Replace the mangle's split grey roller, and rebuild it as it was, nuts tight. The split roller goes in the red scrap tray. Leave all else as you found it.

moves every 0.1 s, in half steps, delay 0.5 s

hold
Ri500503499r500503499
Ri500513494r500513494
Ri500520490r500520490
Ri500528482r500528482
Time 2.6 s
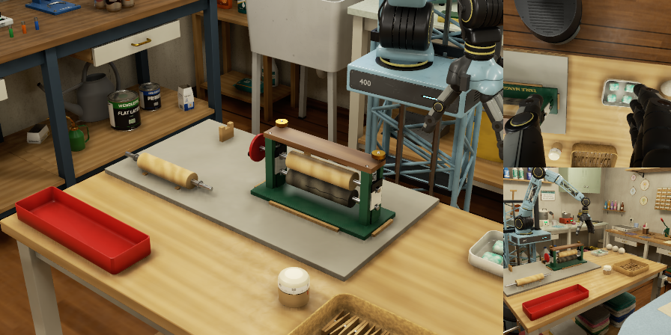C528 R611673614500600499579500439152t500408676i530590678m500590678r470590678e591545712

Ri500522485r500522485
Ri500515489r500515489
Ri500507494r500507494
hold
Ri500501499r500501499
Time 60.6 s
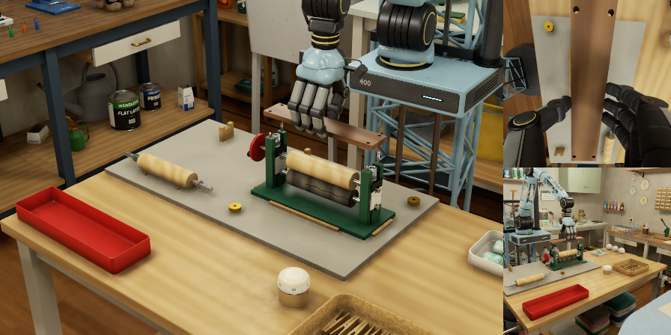C528 R535671637499600498434498425052t500462675i530538678m500538678r470537678e582541725

R436514587
R436514587
R440516586501500498500
R440522583
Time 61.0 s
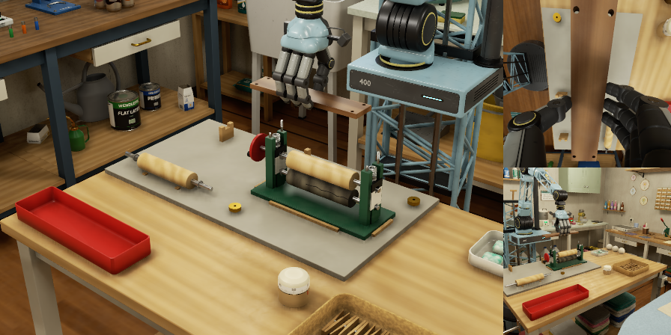C528 R526660649500600498434498425052t500462675i530538678m500538678r470537678e584538735

R442530580500500500500
R446540575498500499500
R451550566
R456564557
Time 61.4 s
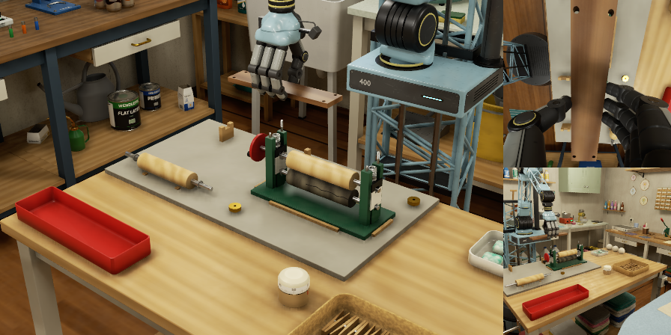C528 R511663670501600497434498424052t500462675i530538678m500538678r470537678e583537741

R467574545
R477580533
R486584520
R494588510
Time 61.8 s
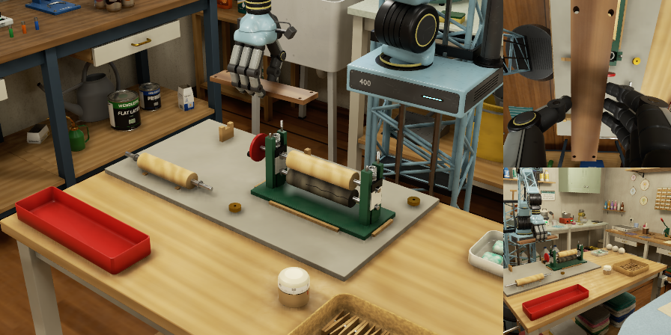C528 R499670687502600496435498424052t500462675i530538678m500538678r470537678e577538742

R499586502
R502586501
R500586500
R500582500
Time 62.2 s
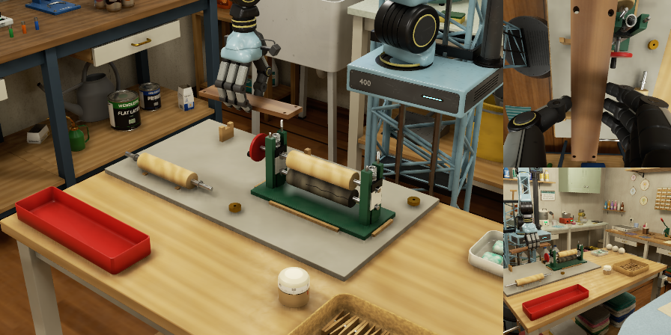C528 R492685695503600496435499424052t500462675i530538678m500538678r470537678e569541738

R502572501
R502556501
R500536500
R500520500
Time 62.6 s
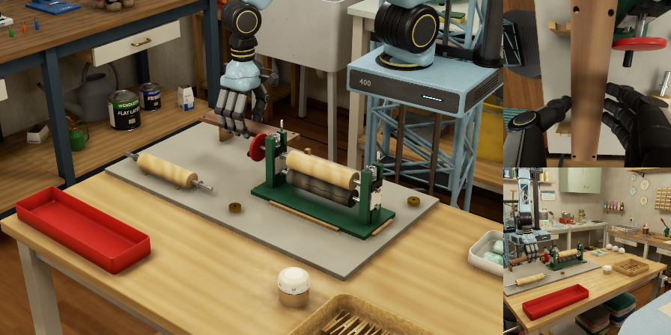C528 R492704696503600496435499424052t500462675i530538678m500538678r470537678e557547731

hold
hold
hold
Rt500518496i500489498m500489498r500489498
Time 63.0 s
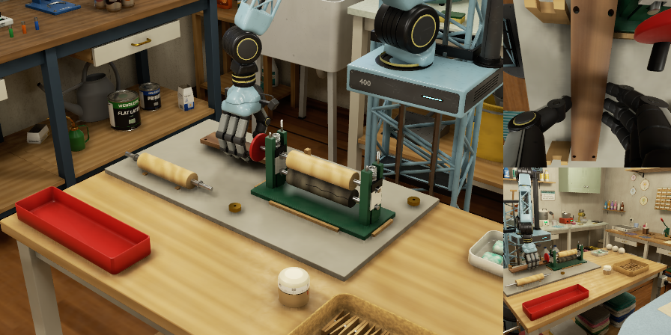C528 R491720697502600496435499424052t500462675i530538678m500538678r470537678e547553725

Rt500506499i500496500m500496500r500496500
Rt500499500i500501500m500501500r500501500
hold
Ri500501500m500501500r500501500
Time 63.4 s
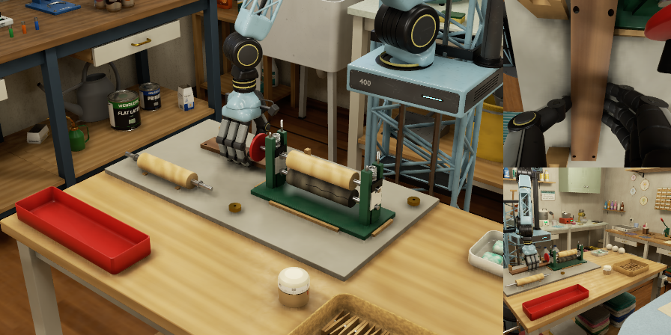C528 R491722696502600496435498424052t500462675i530538678m500537678r470537678e545555725

Rt500500499i500501500m500501500r500501500
Rt500498500i500503500m500503500r500504500
Rt500493500i500507500m500507500r500508500
Rt500491500r500510500
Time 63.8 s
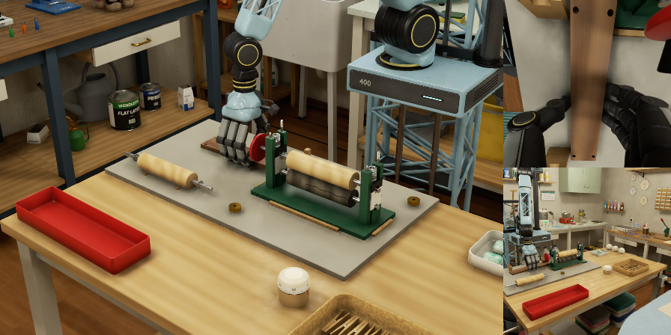C528 R491722697502600496435498424055t500460676i530539678m500538678r470538678e545555725

Rt500494500i500504500m500504500r500507500
hold
Rr500501500
R500498500r500499500
R500480500
R500456500
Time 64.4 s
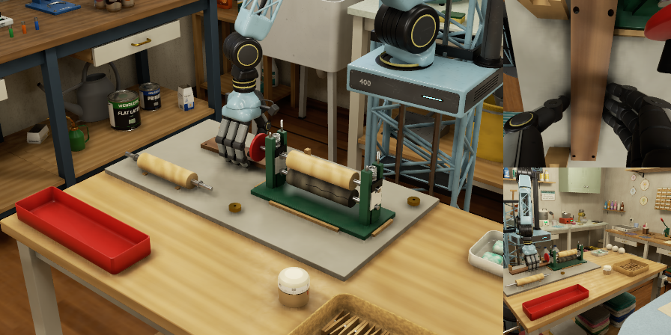C528 R491722696502600496435498424068t500453675i530545678m500545678r470546678e545555725

R500430500503500503500r500499500
R500418500505500504500
R501428498506500502500
R500448500504500501500
R499474502
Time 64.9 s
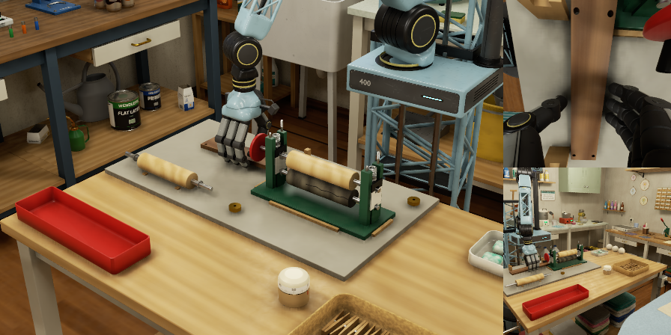C528 R491721696502600496435499424069t500452675i530545678m500545678r470547678e546554725

hold
hold
hold
Rt500500501i500501500r500500501
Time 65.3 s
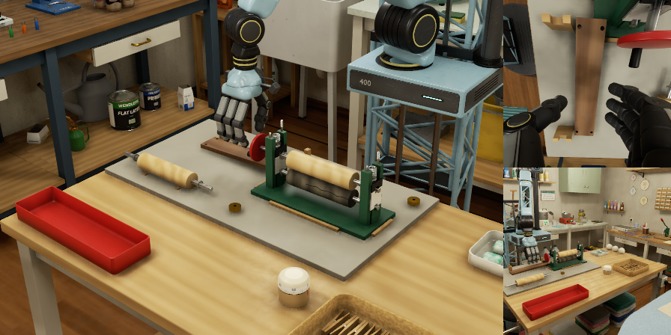C528 R492705696500600498435499424069t500452675i530545678m500545678r470546678e558547729

Rt500493503i500513502m500507502r500511502
Rt500479505i500535501m500521504r500535501
Rt500465502i500558492m500536502r500559491
Rt500463498i500554486m500537498r500562480
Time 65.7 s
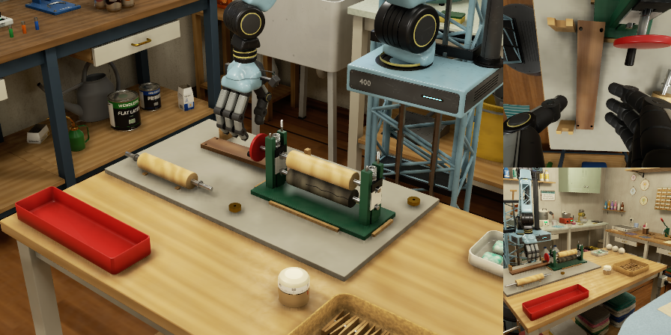C528 R491702697500600499435499424069t500452675i530545678m500545678r470546678e560546730

Ri500540483m500526496r500545478
Rt500486497i500520488r500522486
Rt500493498i500514490r500510492
Ri500510492
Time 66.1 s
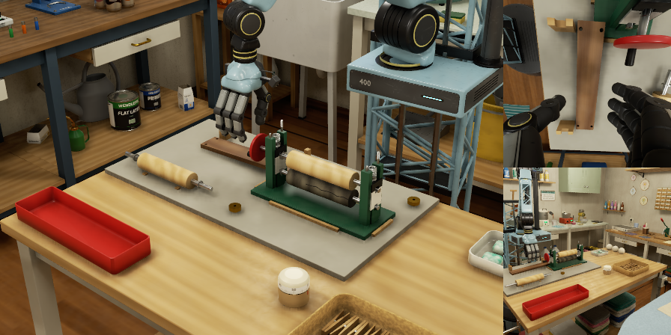C528 R491702697500600499435500424084t500446678i530559680m500553680r470558680e560546730

R500496497t500500499m500498500
R501478496500494500500t500505500i500502498m500494500
R505460491500488500500t500508500m500491500
R510454482500478500500t500510500m500490500
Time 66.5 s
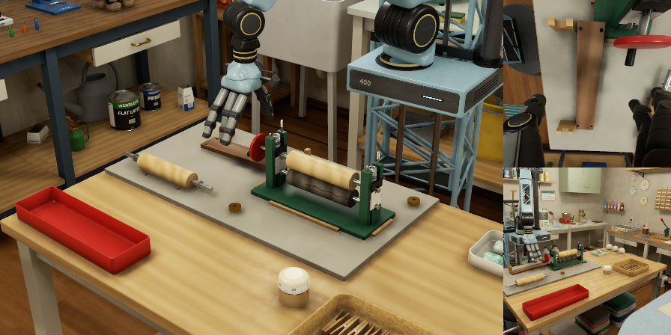C528 R491702697500600499435499424152t500411677i530615665m500589678r470621660e560546730

R512462474500470500500t500510500m500490500
R513470469500466500500t500509500m500490500
R513474469500464500500t500507500m500490500
R516476469500464500500t500506499m500489499
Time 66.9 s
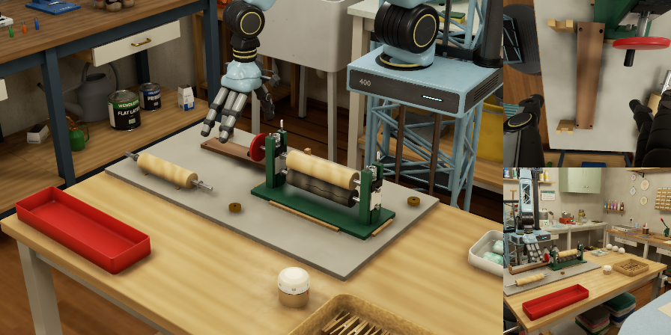C528 R492699696500600499437500422151t500412676i530624657m500586678r470624657e563544732

R514478468500464500500t500506499m500489500
R513476469500464500500t500507499m500489500
R513476469500464500500t500508499m500489500
R515478470500464500500t500508500m500488500
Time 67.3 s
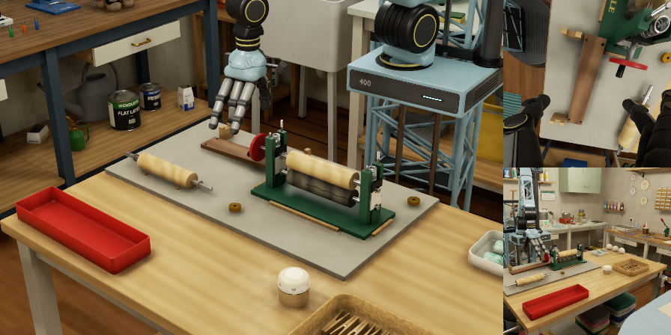C528 R494692691500600499453499412129t500422677i530624657m500575678r470624657e566543734

R516478469500464500500t500508500m500488500
R514476468500464500500t500509500m500488500
R513476469500464500500t500509500m500488500
R515478470500464500500t500510500m500488500
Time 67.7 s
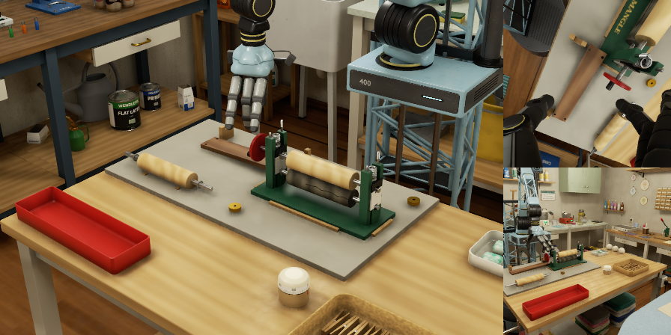C528 R497687684499600500478499402109t500429676i530624657m500562678r470624657e569542735

R515478470498464499500t500510500m500488500
R514476468498464499500t500509500m500488500
R513476469501466498500t500510500m500495500
R514478468501466498500t500511500m500495500
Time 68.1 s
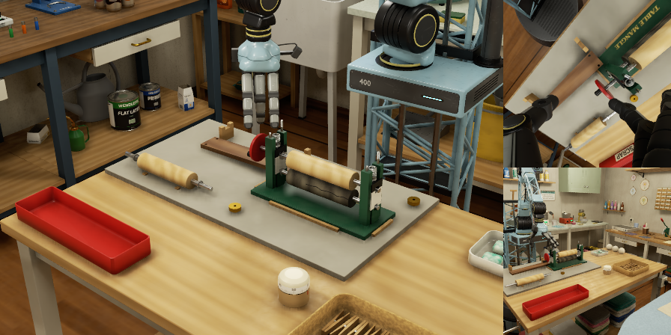C528 R500682678499600500506500400087t500438676i530624657m500548678r470624657e571541736

R514478468500464500500t500512500m500497500
R515480470500464500500t500512500
R515484470500464500500t500512500
R513496469500464500500t500504499i500499501m500493498r500499501
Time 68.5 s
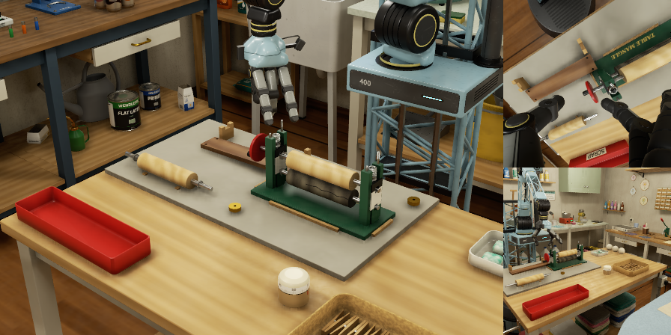C528 R503677671499600499533499405062t500448676i530624657m500534678r470624657e572540736

R512510471500468500500t500514496i500495505m500476492r500496504
R510526479498476499500t500502500i500501500m500501500r500501500
R506536490498486499500t500503500i500501499m500501501r500501500
R503526497t500498502m500514504
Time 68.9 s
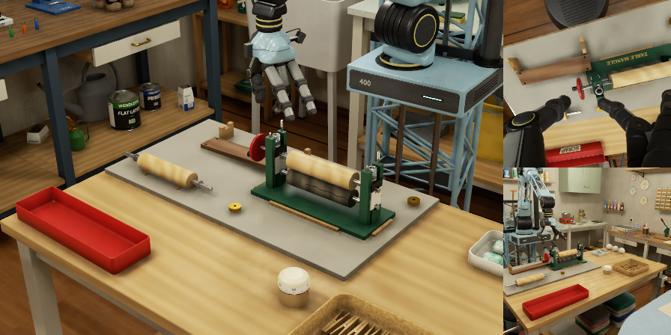C528 R506672664499600500556500417045t500460676i530624657m500529678r470624657e573540736

Ri500501499m500507502
Ri500503497r500501499
hold
R499504502
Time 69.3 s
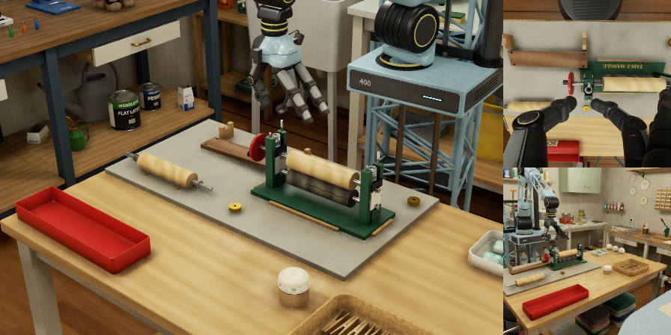C528 R509674658500600500574500433020t500471674i530622659m500515674r470623659e571541733

R500520500e498504487
R500540500
R500560500
R499570502
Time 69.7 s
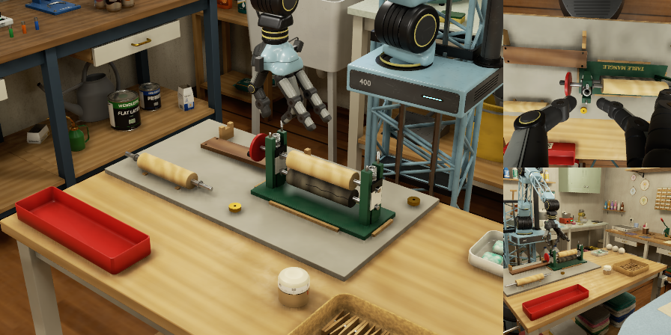C528 R509677658500600500576500435035t500469676i530622659m500528678r470623659e569542732

R500562500
R500546500
R500530500
R502522501
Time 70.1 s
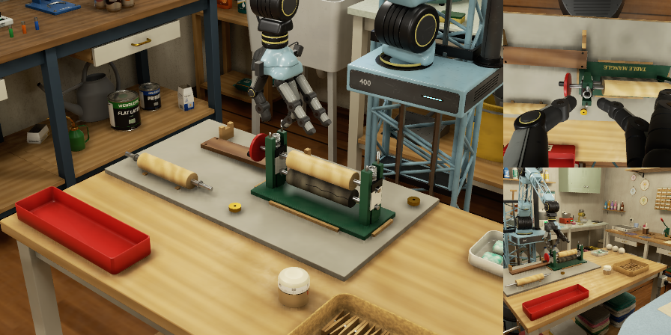C528 R509681658500600499576500435036t500469676i530622659m500528678r470623658e568543730

hold
hold
R499502502
hold
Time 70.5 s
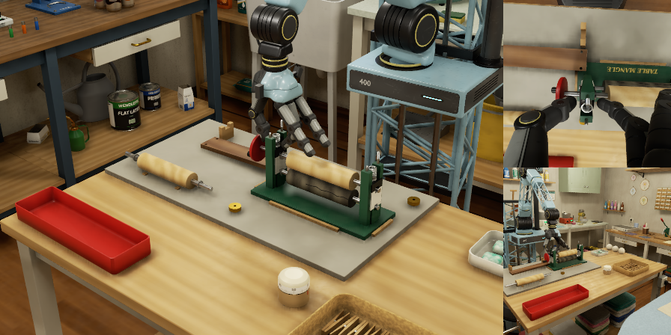C528 R509695658500600500575500434036t500469676i530622659m500528678r470623658e562547724

Rt500501500i500503498m500498500
R499502502500500500500t500505500m500495500
hold
R500502500t500505500m500495500
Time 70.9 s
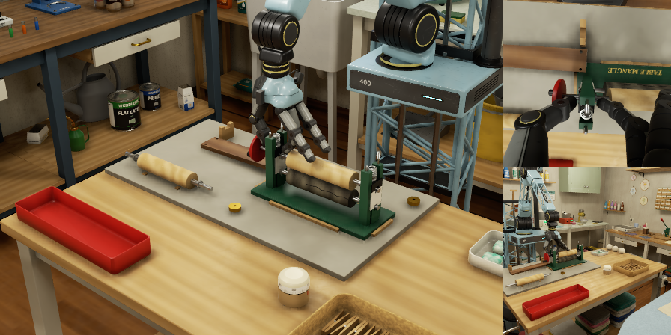C528 R509697658500600500576500434035t500470676i530622659m500528678r470623658e561547723

Rt500500501m500499500
Rt500504498i500498502m500492497r500500499
R500500500t500505498i500494505m500490497r500497502
R500488500t500507498i500493506m500488497r500496504
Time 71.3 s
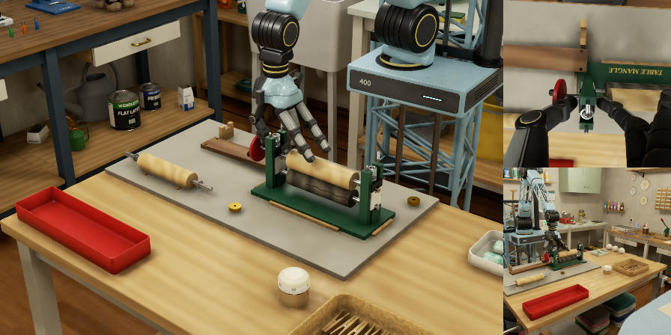C528 R509697658499600500576500435031t500471676i530623658m500526678r470623658e561547723

R500472500t500507498i500492506m500488497r500497502
R500448500t500508498i500492506m500487496r500498501
R500430500t500509497i500492506m500486495r500497502
R502416501t500510497i500492505m500485495r500492505
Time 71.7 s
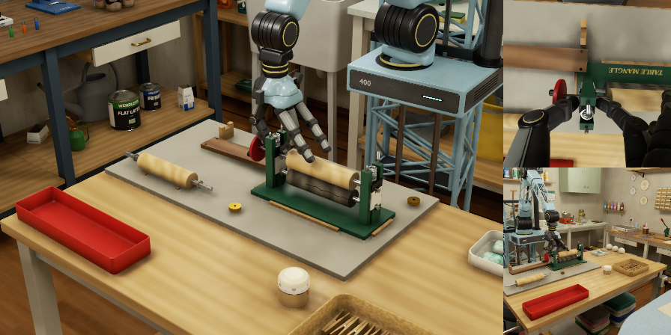C528 R509697658500600500576500434026t500474676i530624658m500524678r470622660e561548723

R506412502t500511497i500492505m500484494r500492505
R526418506i500493504m500483494r500492505
R548436509t500512496i500492504m500481493r500492505
R563488512t500513496i500493504m500480493r500492505
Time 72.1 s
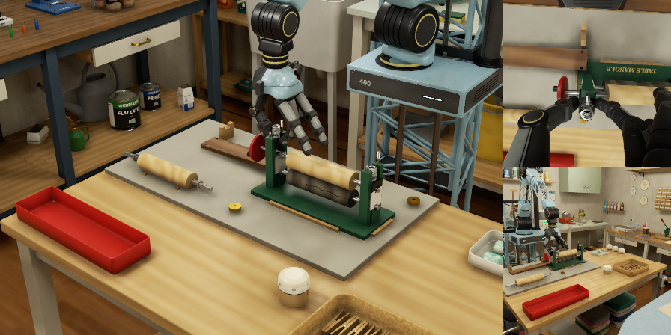C528 R509687658499600500576500435024t500475676i530613666m500523678r470615664e566545727

R569544514t500513495i500493504m500479492r500492505
R566576515
R562582514i500496502r500496502
R559584514
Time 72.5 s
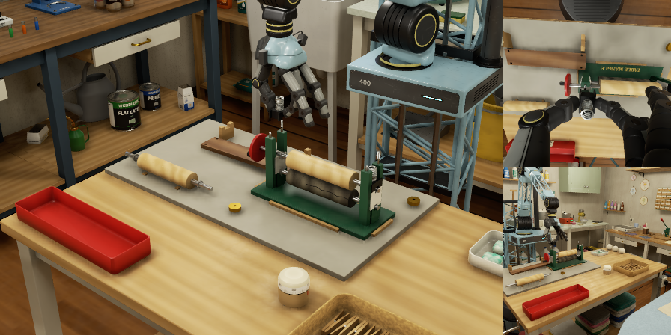C528 R515670659499600499576500434024t500475676i530604671m500523678r470606670e576540736

R559586511
R559586511i500498501r500498500
R559584514
R558584512r500498501
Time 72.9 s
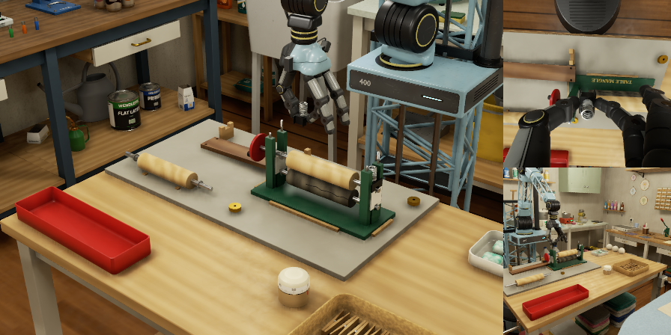C528 R527681662499600500576500434023t500476675i530598675m500523678r470599675e579539736

R555582513
R540572508
R523558507
R510542503
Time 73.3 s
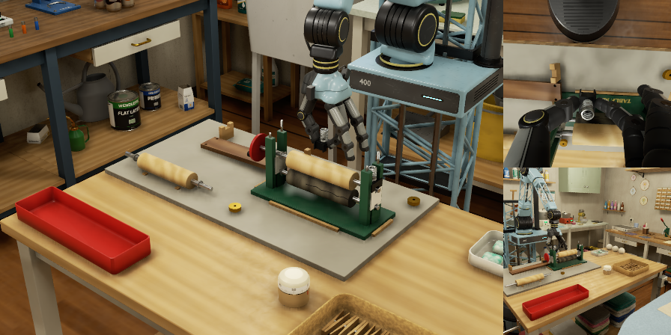C528 R540699664499600500575500434023t500476675i530596676m500523678r470596676e576541730

R504526501
R500512500
hold
hold
